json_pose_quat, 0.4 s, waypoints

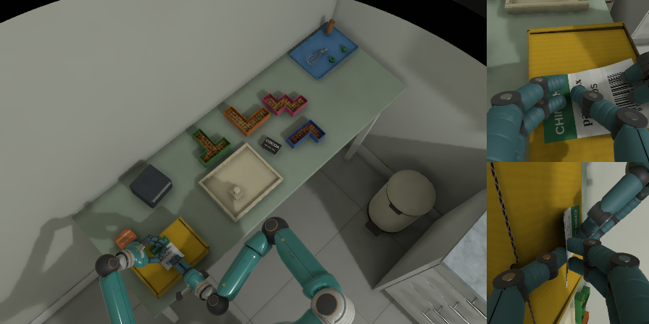R 505 -16 106, 91 2 -42, 42 0 91, 0, tips 0 -8 145, 12 6 146, -12 6 146. L 582 -13 103, -11 -74 -66, -99 16 -1, 4, tips 0 11 145, 12 -10 147, -12 -9 146. Base. Camera 162 94 1714, 26 -31 -91, -68 -73 5
{"right": {"position": [0.505, -0.016, 0.106], "rotation": [0.375, 0.592, 0.599, 0.387], "gripper": 0.000, "thumb": [0.000, -0.008, 0.145], "index": [0.012, 0.006, 0.146], "middle": [-0.012, 0.006, 0.146]}, "left": {"position": [0.582, -0.013, 0.103], "rotation": [0.310, 0.592, -0.694, 0.268], "gripper": 0.004, "thumb": [0.000, 0.011, 0.145], "index": [0.012, -0.010, 0.147], "middle": [-0.012, -0.009, 0.146]}, "base": [0.000, 0.000, 0.000]}

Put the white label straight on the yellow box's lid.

{"right": {"position": [0.506, -0.015, 0.108], "rotation": [0.361, 0.601, 0.607, 0.374], "thumb": [0.000, -0.007, 0.145], "index": [0.012, 0.005, 0.146], "middle": [-0.012, 0.005, 0.146]}, "left": {"position": [0.581, -0.012, 0.095], "rotation": [0.310, 0.595, -0.694, 0.261], "gripper": 0.006, "middle": [-0.012, -0.015, 0.149]}}
